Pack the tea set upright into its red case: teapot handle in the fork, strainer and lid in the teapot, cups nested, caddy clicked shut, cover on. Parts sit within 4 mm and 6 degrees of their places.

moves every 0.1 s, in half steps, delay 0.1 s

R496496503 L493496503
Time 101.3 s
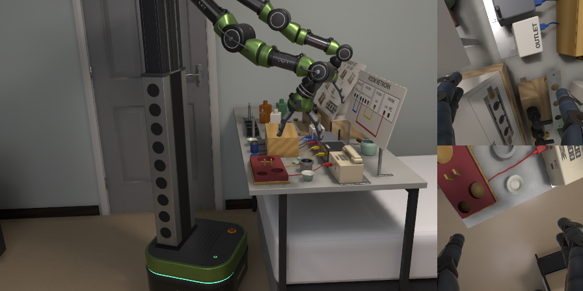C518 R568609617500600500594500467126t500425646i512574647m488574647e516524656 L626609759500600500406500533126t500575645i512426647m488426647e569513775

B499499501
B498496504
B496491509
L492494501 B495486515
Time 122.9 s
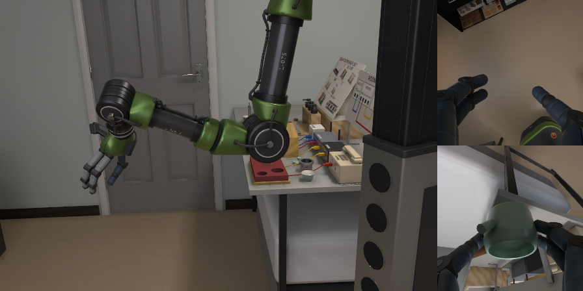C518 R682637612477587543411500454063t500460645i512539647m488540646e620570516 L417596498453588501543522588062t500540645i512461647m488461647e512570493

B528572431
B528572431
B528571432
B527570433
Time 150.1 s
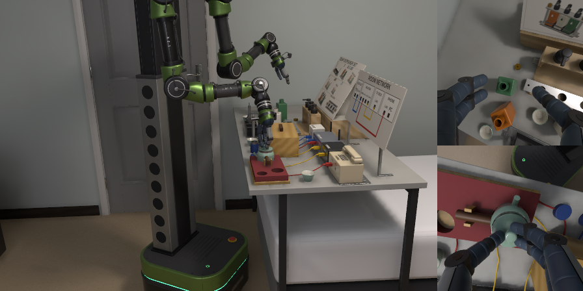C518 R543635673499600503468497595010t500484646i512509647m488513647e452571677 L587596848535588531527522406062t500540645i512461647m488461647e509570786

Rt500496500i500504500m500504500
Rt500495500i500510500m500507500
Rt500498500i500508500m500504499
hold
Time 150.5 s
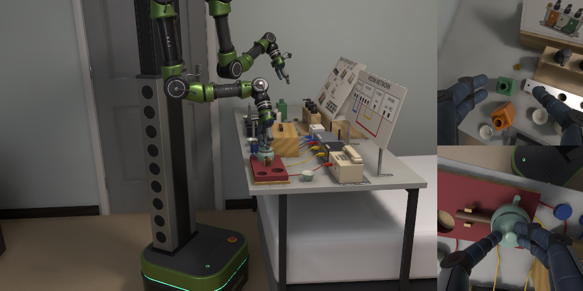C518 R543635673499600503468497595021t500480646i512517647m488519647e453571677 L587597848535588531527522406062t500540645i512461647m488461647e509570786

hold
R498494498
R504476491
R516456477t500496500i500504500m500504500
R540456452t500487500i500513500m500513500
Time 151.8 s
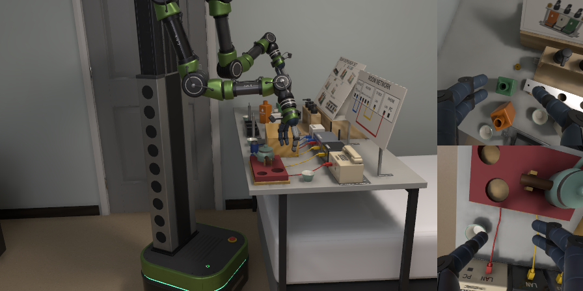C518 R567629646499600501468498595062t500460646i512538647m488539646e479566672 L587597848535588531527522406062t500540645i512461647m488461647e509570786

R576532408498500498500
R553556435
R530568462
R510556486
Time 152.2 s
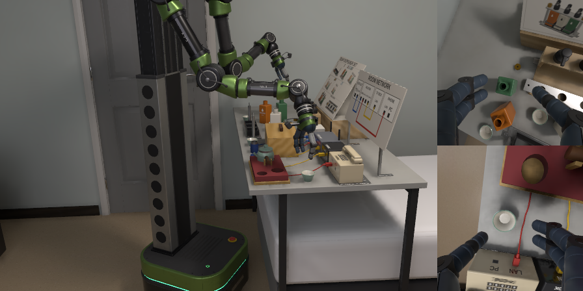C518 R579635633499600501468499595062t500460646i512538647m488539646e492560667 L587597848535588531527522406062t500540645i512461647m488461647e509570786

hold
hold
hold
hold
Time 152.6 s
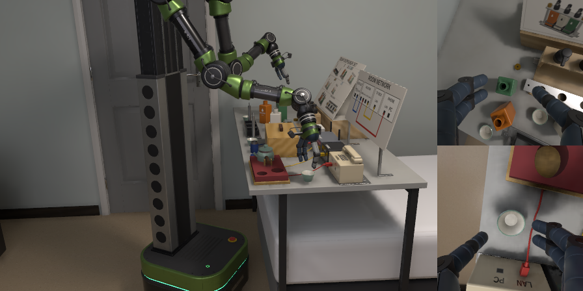C518 R580640632499600500468499595062t500460646i512538647m488539646e494559666 L587597848535588531527522406062t500540645i512461647m488461647e509570786

hold
R498518500498500498500
R496536501
R496550501
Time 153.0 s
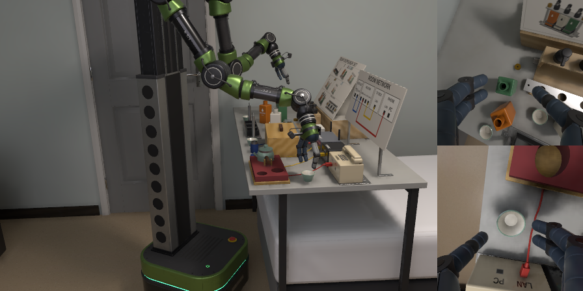C518 R580643632500600499468500595062t500460646i512538647m488539646e494559666 L587597848535588531527522406062t500540645i512461647m488461647e509570786

R496552501500502498500
R496546499
R496536499t500504500i500496500m500496500
R498522498t500505500i500495500m500495500
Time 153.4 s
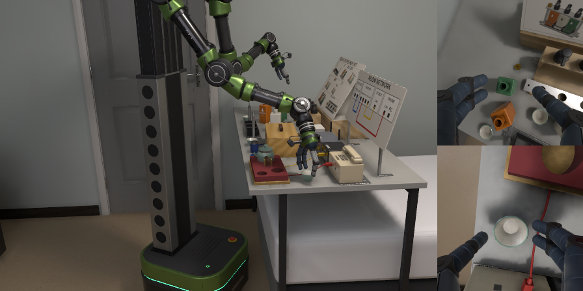C518 R580650632500600499469501595060t500461646i512538647m488538646e498556666 L587597848535588531527522406062t500540645i512461647m488461647e509570786

Rt500505500i500495500m500495500
R498504500t500505500i500495500m500495500
Rt500505500i500495500m500495500
Rt500505500i500495500m500495500
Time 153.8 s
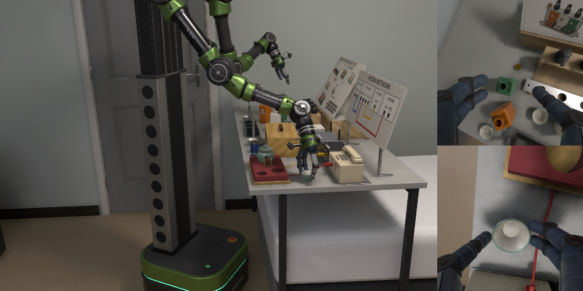C518 R580652632500600499469501595048t500467646i512531647m488532647e499556665 L587597848535588531527522406062t500540645i512461647m488461647e509570786

Rt500501500i500499500m500499500
Rt500505498i500497499m500497499
Rt500509498i500494499m500494499
Rt500512497i500491498m500491498
R498494498
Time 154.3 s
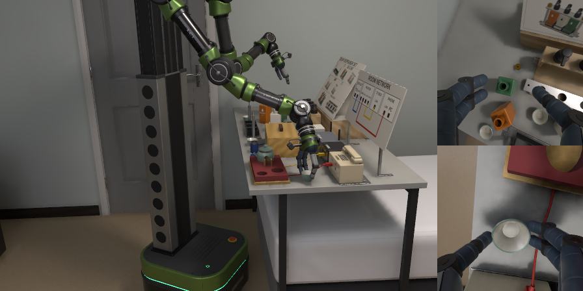C518 R580652632500600499469501595046t500468645i512531647m488532646e499556665 L587597848535588531527522406062t500540645i512461647m488461647e509570786

R496470499500510500500i500490498m500490498
R490444502500522500500
R473422507500540500500
R450414513500556500500
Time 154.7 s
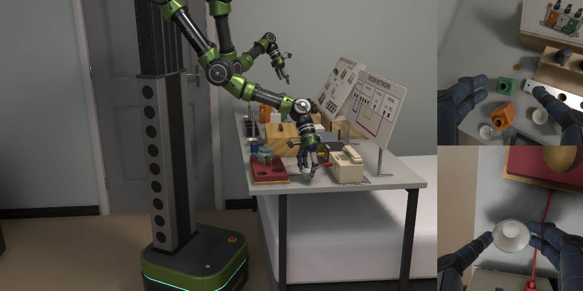C518 R579647632500600499475501597045t500469645i512531647m488531646e496558666 L587597848535588531527522406062t500540645i512461647m488461647e509570786

R423428523502568500500
R402450529502574500500
R388476531502576500500
R384494532500576500500
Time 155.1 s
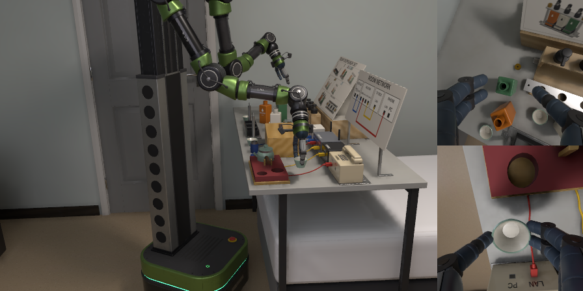C518 R566636636501600500514500599045t500469645i512531647m488531646e485564669 L587597848535588531527522406062t500540645i512461647m488461647e509570786

R395512528500570502500
R413522522500560502500
R444522515500542502500
R469514508
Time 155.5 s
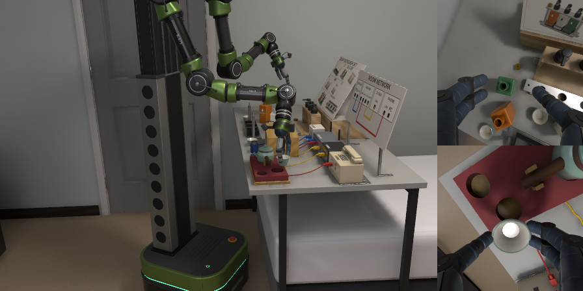C518 R552639640501600499546500589045t500469645i512531647m488531646e476567671 L587596848535588531527522406062t500540645i512461647m488461647e509570786

R486506503
hold
hold
hold
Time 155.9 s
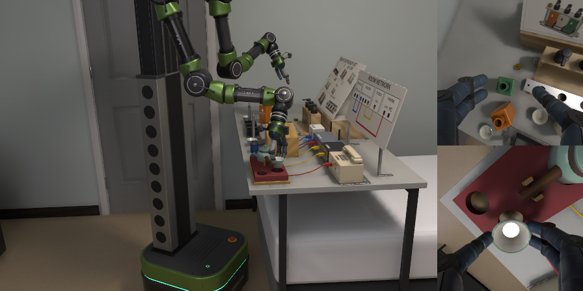C518 R551640640501600499549500587045t500469645i512531647m488531646e476567671 L587597848535588531527522406062t500540645i512461647m488461647e509570786

R496510501502500502500
R496522501
R496534501
R496540501
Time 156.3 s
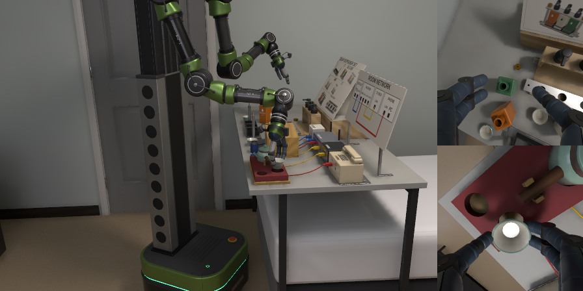C518 R551642640500600500549500587045t500469645i512531647m488531646e477567671 L587596848535588531527522406062t500540645i512461647m488461647e509570786

R496538501
R498532500t500508499i500493499m500493499
R498522500t500503500i500498500m500498500
Rt500499500i500501500m500501500
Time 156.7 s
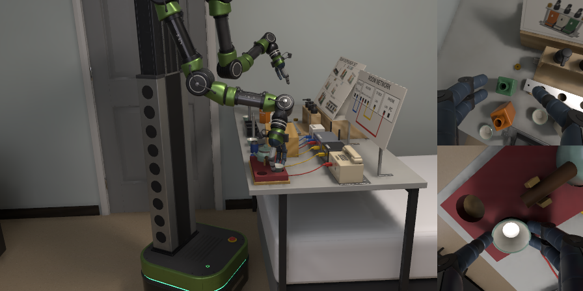C518 R551648640500600500550500587046t500468645i512531647m488532647e478566671 L587597848535588531527522406062t500540645i512461647m488461647e509570786

Rt500498500i500502500m500502500
Rt500497500i500504500m500504500
Rt500496500i500505500m500505500
Rt500495500i500507500m500506500
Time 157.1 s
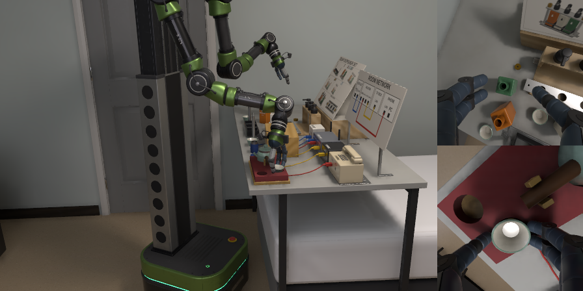C518 R551648640500600500549500587051t500465645i512533646m488534646e478566671 L587597848535588531527522406062t500540645i512461647m488461647e509570786

Rt500495500i500507500m500506500
Rt500496500m500505500
Rt500496500i500504500m500504500
R496496499m500503501 L496502499
R495474497i500502501 L492518491494494503500
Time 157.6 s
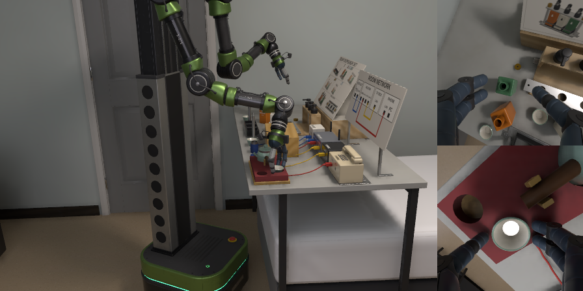C518 R551648640500600500549500587062t500460645i512539646m488539646e478566671 L587597848535588531527522406062t500540645i512461647m488461647e509570786

R490446492t500502500i500499500m500499500 L487540484489488506500
R469422475t500508500i500494500m500494500 L478568471481478510500
R443414454t500512499i500491499m500491499 L471590463476472513500
R414430431t500501500i500499500m500499500 L463604452470466516500
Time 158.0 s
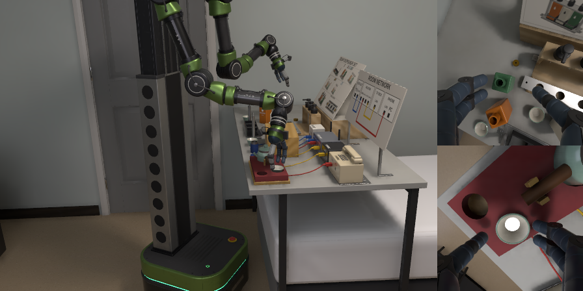C518 R549641639500600500549500587056t500464645i512537646m488537647e473568671 L586603845530591528533517407062t500540645i512461647m488461647e507571783

R394452412t500495500 L457610445469464518500
R382476402500500500500 L452610438469464520500
R377490399 L449610434471464522500
R377496399 L446606431471464522500
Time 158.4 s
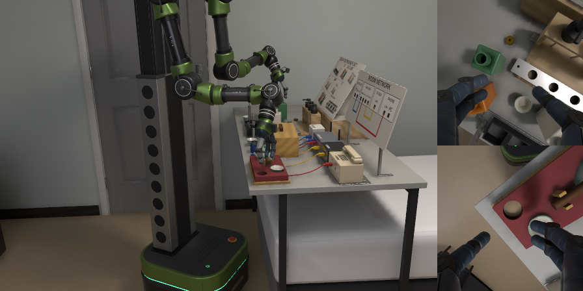C518 R534633626500600501549499587058t500462645i512537646m488537647e460571671 L579620837517597516549506413062t500540645i512461647m488461647e503571779

R377498399 L446602431473466521500
R375498399 L449588436475470519500
R375500399 L457572445481474516500
R375500399 L470546461486482511500
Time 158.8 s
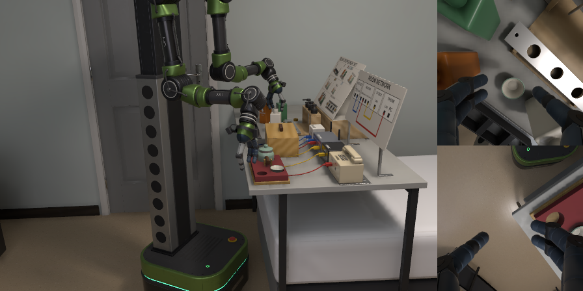C518 R515633610501600501549499587059t500461645i512537646m488537647e452571674 L571636826504600504563501422062t500540645i512461647m488461647e499572774

R379500398 L481526477
R389500407
R404500422
R435498447
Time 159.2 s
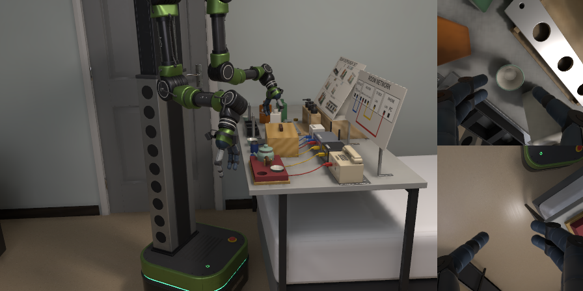C518 R498633595501600501549499587059t500461645i512537646m488537647e449572675 L568640822500600500568500426062t500540645i512461647m488461647e498572773

R462498470
hold
hold
hold
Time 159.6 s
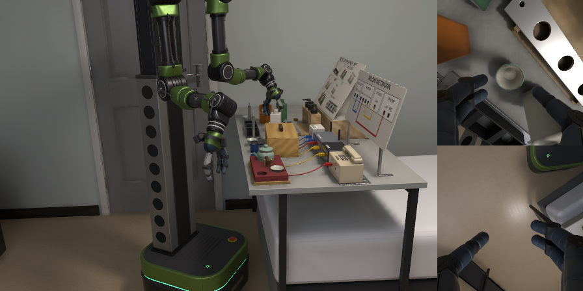C518 R491633590500600501549499587059t500461645i512537646m488537647e449572675 L568640822500600500568500426062t500540645i512461647m488461647e498572773

hold
L500516500
L500534502
L500548502
L498552502
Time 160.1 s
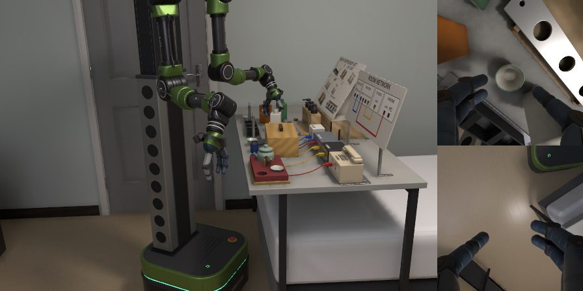C518 R491633590500600500549500587059t500461645i512537646m488537647e449572675 L568644822500600500568500426062t500540645i512461647m488461647e499572774

L498546500
L498538500502500500500t500496500i500504500m500504500
Lt500495500i500505500m500505500
L498512500t500495500i500505500m500505500
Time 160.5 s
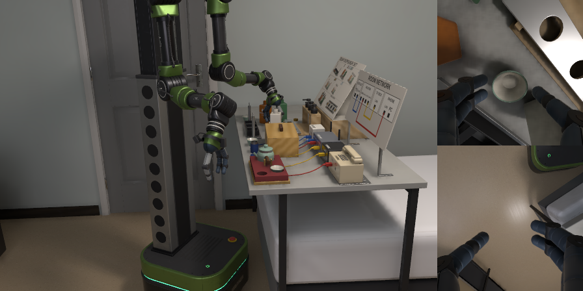C518 R491633590500600500549500587059t500461645i512537646m488537647e449572675 L569650822500600500568500426059t500538646i512462647m488462647e500572775

Lt500495500i500505500m500505500
Lt500495500i500505500m500505500
Lt500495500i500506500m500506500
Lt500500499i500506500m500501500
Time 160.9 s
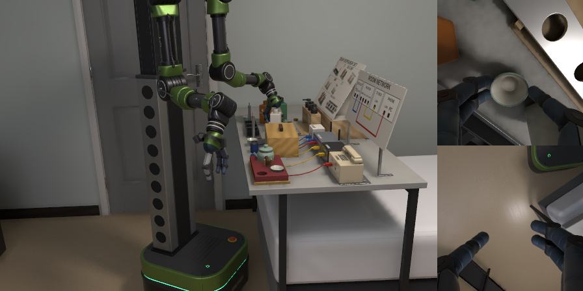C518 R491633590500600500549500587059t500461645i512537646m488537647e449572675 L568651822500600500568500426048t500533646i512468647m488468647e500572775

Lt500497499i500503499m500503499
Lt500492498i500505498m500506498
Lt500487497i500507498m500508498
L498494500
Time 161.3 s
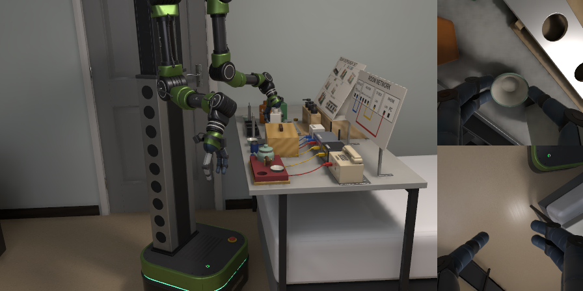C518 R491633590500600500549500587059t500461645i512537646m488537647e449572675 L568651822500600500568500426045t500532645i512469646m488469646e500572775

L498466500i500508499m500508499
L498430500t500489498
L498386500
R498500500 L498352500
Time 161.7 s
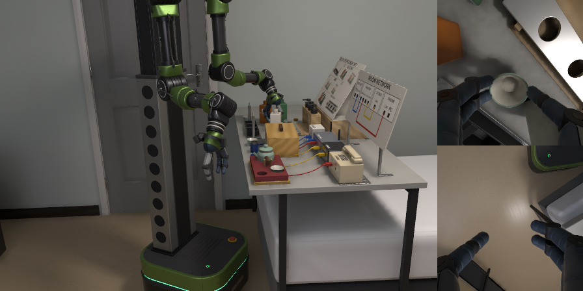C518 R491633590500600500549500587059t500461645i512537646m488537647e449572675 L569641822500600501568500426045t500531645i512469647m488468647e498572774

L499332492500504500500
L496328476498508500500
L491346439498516500500
L487376399498526500500
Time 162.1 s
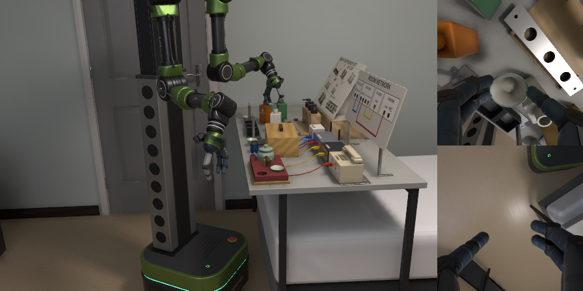C518 R491633590500600500549500587059t500461645i512537646m488537647e449572675 L569618819501600501565500424045t500531645i512469647m488468647e496572772

L482418361500532502500
L479454335500538500500
L479480323498538500500
L478492317498538500500
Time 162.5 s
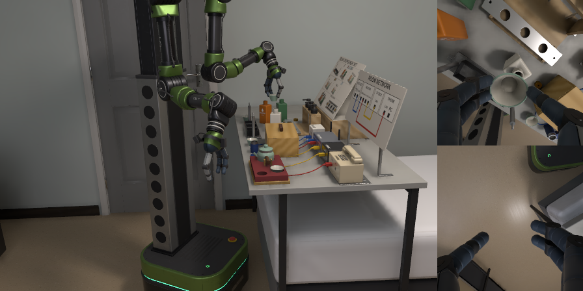C518 R491633590500600500549500587059t500461645i512537646m488537647e449572675 L566608797500600501551501414045t500531645i512469647m488468647e486570766

L478498315498538500500
L478500315498540500500
L478500317498540500500t500491499i500509498m500510498
L478502317496540501500
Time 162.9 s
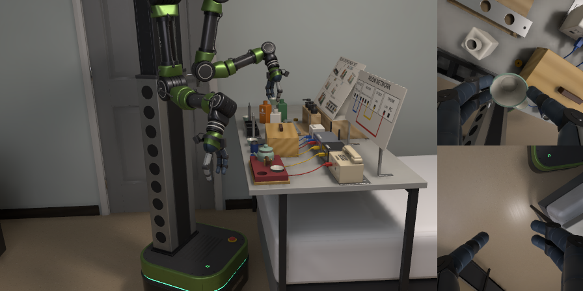C518 R491633590500600500549500587059t500461645i512537646m488537647e449572675 L564608769500600502532502405045t500531645i512469647m488468647e475568770

L478500317496538499500
L478502315496538499500
L479500313496538499500
L479500313496538501500
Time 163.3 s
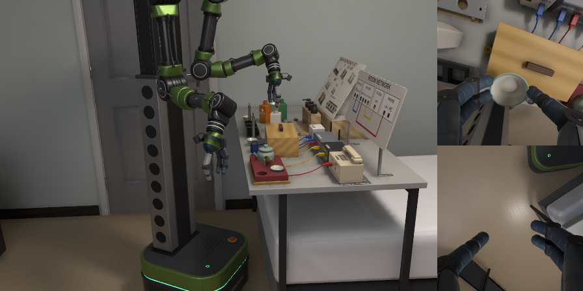C518 R491633590500600500549500587059t500461645i512537646m488537647e449572675 L561608737500600502510501401045t500532645i512470646m488469647e477569781

L479500313496538501500
L479500313496538501500
L479500313498538500500
L477500313498540500500
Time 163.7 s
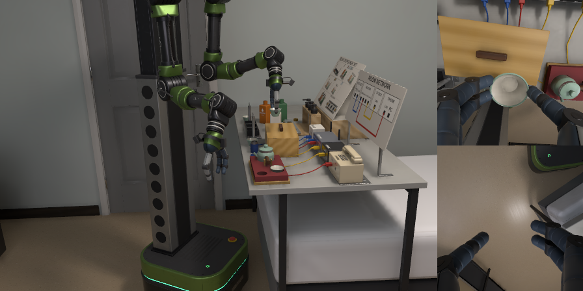C518 R491633590500600500549500587059t500461645i512537646m488537647e449572675 L558608713500600501493501400045t500532645i512470646m488469647e492571780

L477498313498540500500
L477498313496540501500
L479498313496538501500
L479498313498538500500
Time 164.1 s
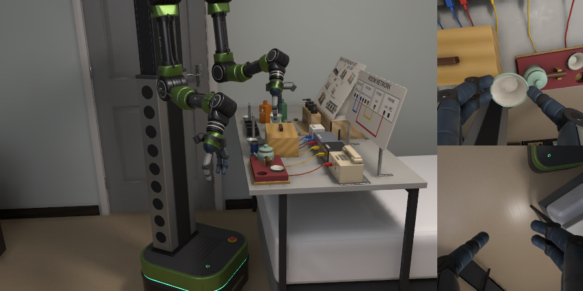C518 R491633590500600500549500587059t500461645i512537646m488537647e449572675 L555608684500600501472501404045t500532645i512470646m488469647e506571766

L479500313498538500500
L480506315498538500500
L479530325498538500500
L481562345498538500500
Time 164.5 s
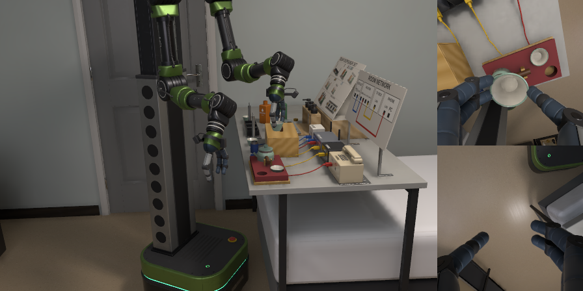C518 R491633590500600500549500587059t500461645i512537646m488537647e449572675 L553609656500600501454501411045t500532645i512470646m488469647e517565745

L487602385498530500500
L490630427496520501500
L493634465
L496618489
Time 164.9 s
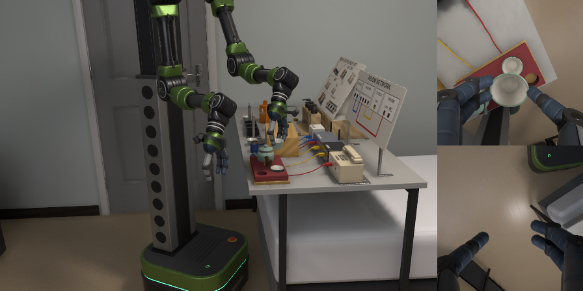C518 R491633590500600500549500587059t500461645i512537646m488537647e449572675 L551629640499600501442501418045t500532645i512470646m488469647e522558731

L498580500498502498500
L498544502
hold
hold
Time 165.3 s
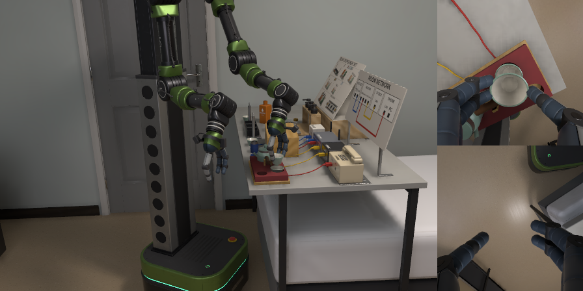C518 R491633590500600500549500587059t500461645i512537646m488537647e449572675 L551637640500600501442500419045t500532645i512470646m488469647e523556728

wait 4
L501498504
hold
hold
L503510504
L503522504
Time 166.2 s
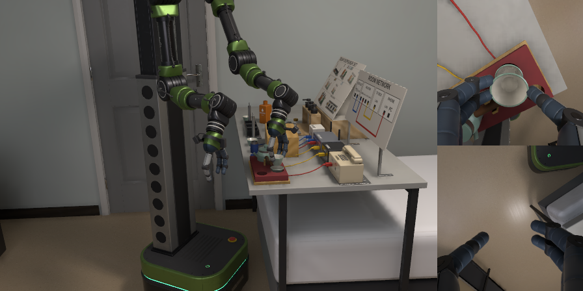C518 R491633590500600500549500587059t500461645i512537646m488537647e449572675 L551637640500600500442500419045t500532645i512470646m488469647e523556728

L503534504
L501540504
L499540504
L499534504t500492498i500506499m500506499
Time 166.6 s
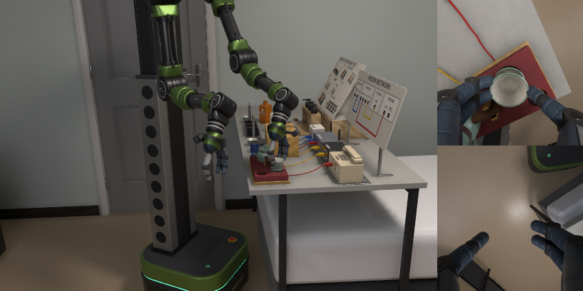C518 R491633590500600500549500587059t500461645i512537646m488537647e449572675 L551643640500600501442501419045t500532645i512470646m488469647e524554726

L498522502t500497500i500502500m500502500
Lt500501500i500499500m500499500
Lt500502500i500498500m500498500
Lt500503500i500497500m500497500
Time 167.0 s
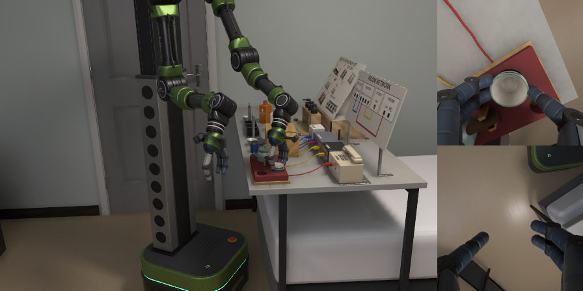C518 R491633590500600500549500587059t500461645i512537646m488537647e449572675 L551646640500600500442500419048t500533645i512468647m488468647e525552724

Lt500504500i500496500m500496500
Lt500504500i500495500m500496500
Lt500503500
hold
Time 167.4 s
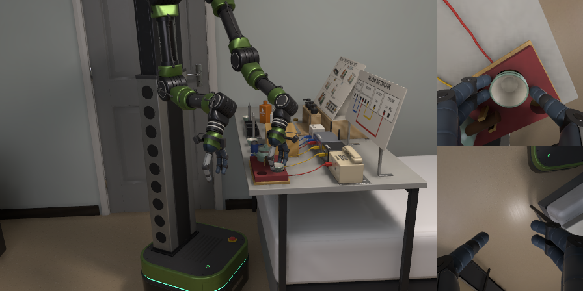C518 R491633590500600500549500587059t500461645i512537646m488537647e449572675 L551646640500600500442500419057t500537645i512463647m488464647e525552724

Lt500501500
L501492506498500500500
L503470516496502499500
L509444535491504496500t500502500i500498500m500498500
L516428576488506492500
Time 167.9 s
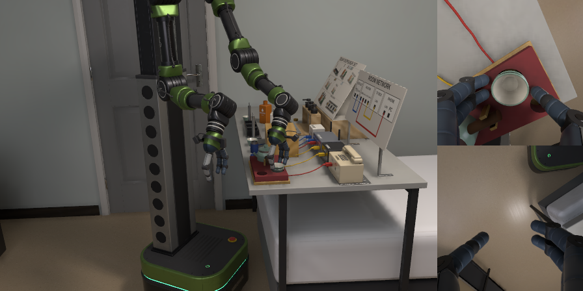C518 R491633590500600501549499587059t500461645i512537646m488537647e449572675 L552643642501600499441499419059t500539645i512462647m488463647e524556728

L524426620486508488500
L533434655485510486500
L537442674485510485500
L540450680486512482500
